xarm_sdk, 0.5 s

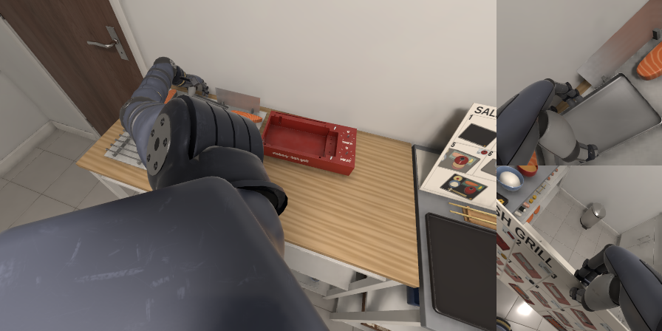R 416 -376 384, -16 14 -98, 73 -65 -21, 0, tips 15 39 124, 21 54 125, 5 51 126, -12 48 122, -27 50 109. L 99 849 71, 0 0 -100, -73 -69 0, 72, tips 15 -3 124, 24 -90 126, 6 -90 125, -10 -40 66, -21 -39 60. Base. Head 73 56. Camera 71 67 694, 17 53 -83, 95 -30 0
right.set_servo_cartesian([415.9, -375.6, 384.1, -168.0, 0.1, 48.1])
right.set_gripper_position(0)
right.move_thumb(14.8, 38.9, 124.2)
right.move_index(20.7, 53.6, 125.0)
right.move_middle(4.6, 50.7, 126.3)
right.move_ring(-12.0, 47.9, 121.7)
right.move_little(-27.5, 49.6, 108.7)
left.set_servo_cartesian([99.3, 848.6, 70.8, -179.9, -0.3, -46.8])
left.set_gripper_position(638)
left.move_thumb(15.2, -3.2, 124.3)
left.move_index(23.7, -90.3, 125.6)
left.move_middle(6.0, -90.2, 125.0)
left.move_ring(-10.0, -40.4, 66.2)
left.move_little(-21.4, -39.2, 59.6)
base.move(0.0, 0.0, 0.0)
head.move(72.5, 56.0)

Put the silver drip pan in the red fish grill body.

right.set_servo_cartesian([416.6, -374.8, 385.0, -168.0, 0.2, 48.1])
right.move_thumb(13.0, 52.7, 119.2)
right.move_index(20.2, 45.9, 122.1)
right.move_middle(4.8, 47.0, 124.7)
right.move_ring(-11.8, 46.6, 121.1)
right.move_little(-27.5, 49.5, 108.6)
left.set_servo_cartesian([103.1, 858.3, 36.0, -179.8, 0.2, -46.8])
left.set_gripper_position(641)
left.move_thumb(15.1, -3.0, 124.4)
left.move_index(23.6, -90.4, 124.9)
left.move_middle(6.0, -90.4, 125.0)
left.move_ring(-10.1, -40.4, 66.3)
left.move_little(-21.1, -39.2, 59.7)
